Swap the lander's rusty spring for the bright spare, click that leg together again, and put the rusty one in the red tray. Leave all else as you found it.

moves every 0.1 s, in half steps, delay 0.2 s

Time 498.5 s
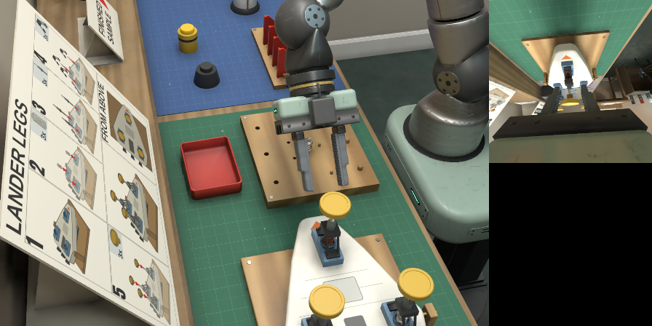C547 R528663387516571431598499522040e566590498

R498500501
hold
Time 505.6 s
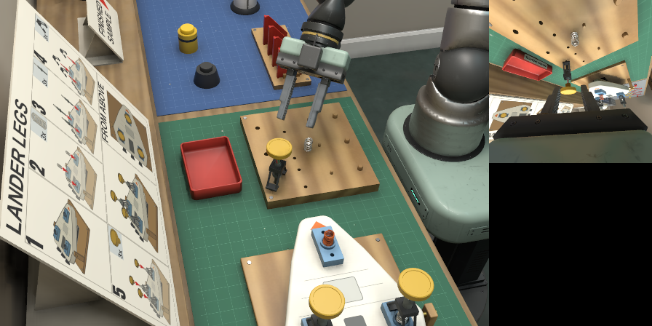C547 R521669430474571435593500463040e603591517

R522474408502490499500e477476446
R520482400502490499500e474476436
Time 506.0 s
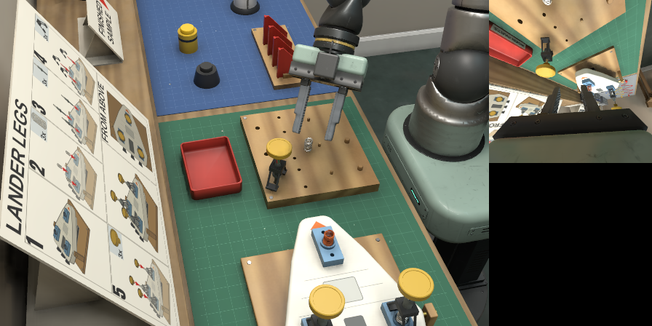C547 R526663410479573435595500470040e599586506

R521500402502490499500e475482423
R513514409502492499500
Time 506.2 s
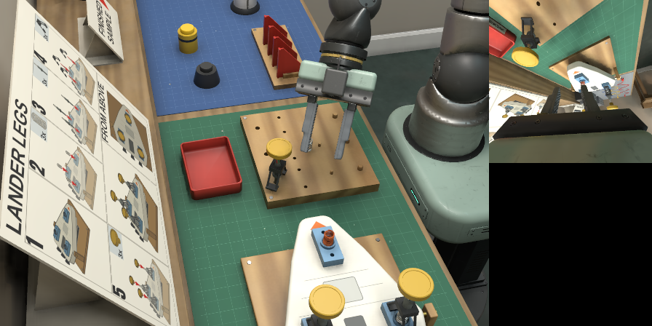C547 R528662399482574435596500473040e596583498

R505526421500494500500
R499528446
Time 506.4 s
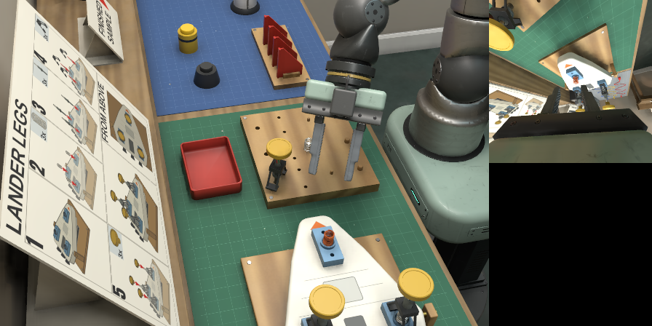C547 R530664389484575435597500476040e594582488

R496522472
R496512490
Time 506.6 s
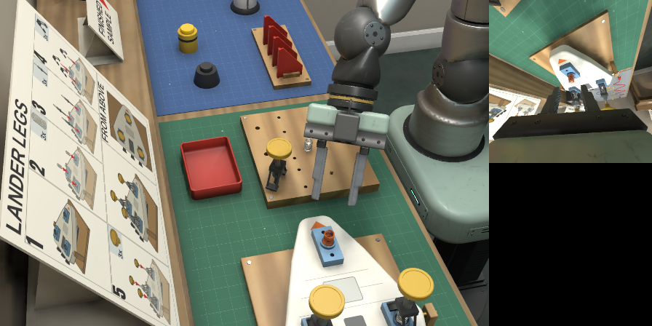C547 R530667382485574435598500478040e592581479

hold
R500500500
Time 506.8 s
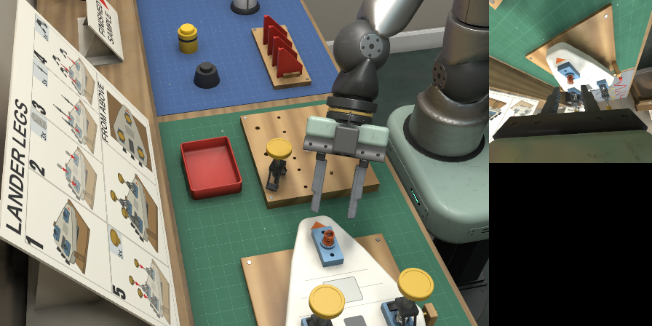C547 R530669381485574435597500478040e593581476

hold
R500500500500500500492
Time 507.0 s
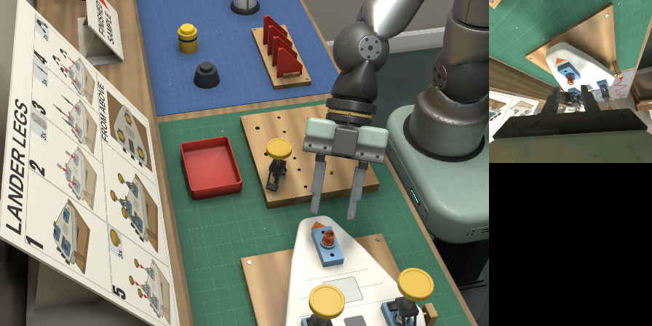C547 R530669380485574435597500478040e593581476

R500506496
R498514489
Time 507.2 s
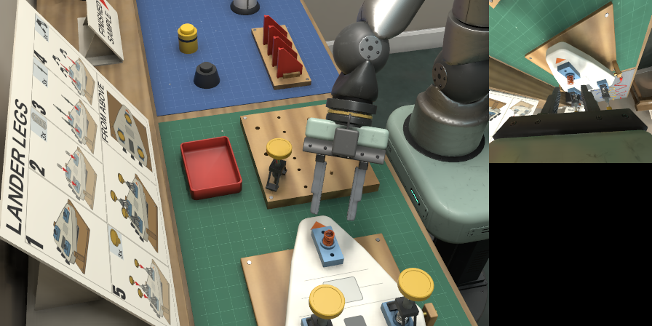C547 R530669380485574435597500478033e593581476

R497522481
R495526477
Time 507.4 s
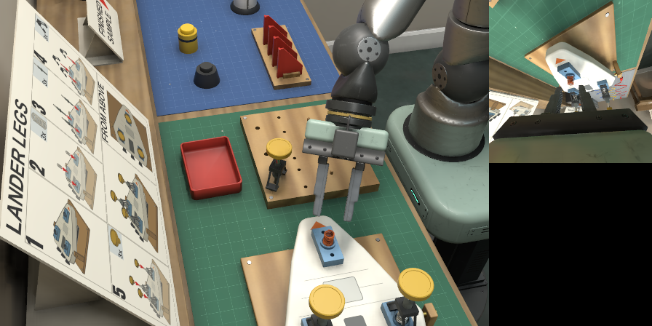C547 R529670379485574435597500478032e593581473

R494522480
R494516487
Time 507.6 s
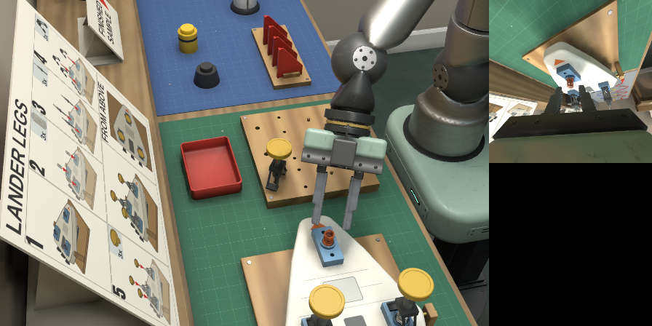C547 R529673377485574435597500478032e596581464

R498508494
hold
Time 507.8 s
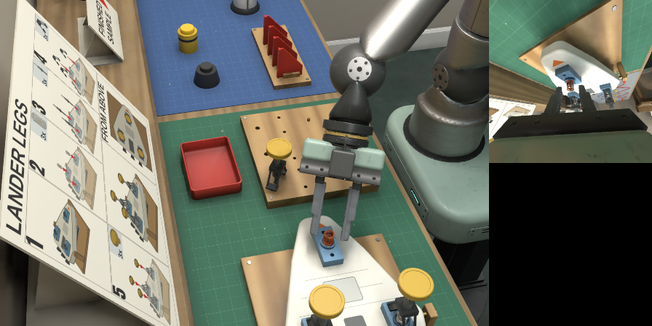C547 R528675375485574435597500478032e598582458

hold
R500500500500500500468
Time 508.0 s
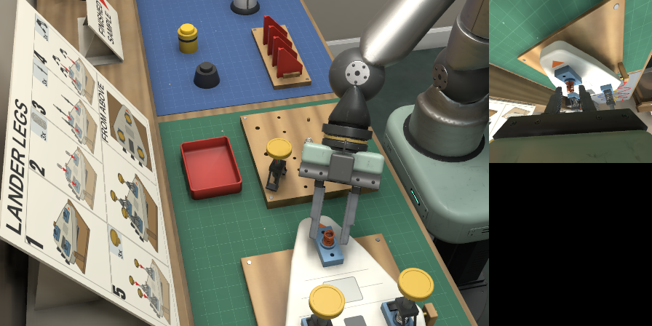C547 R528675375485574435597500478032e598582458

hold
hold
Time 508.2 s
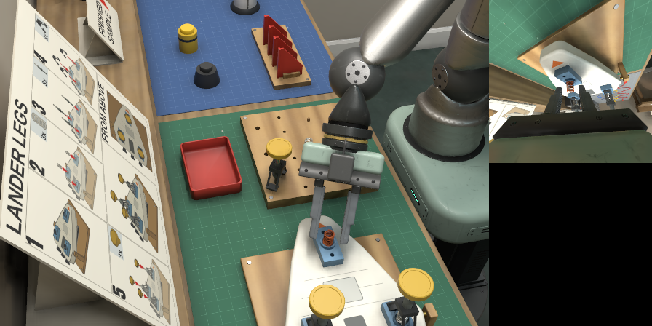C547 R528675375485574435597500478015e598582458

hold
hold
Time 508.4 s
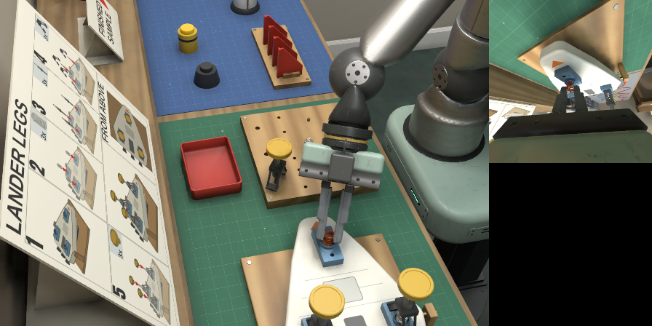C547 R528675375485574435597500478013e598582458

hold
R500486500
R499470503
R498452515500502500500
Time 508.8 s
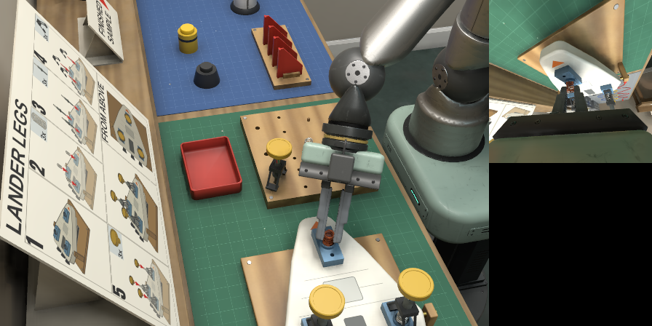C547 R528674375485574435597500478013e598581459

R494440532502504499500e462498616
R484442560500506500500e477504617
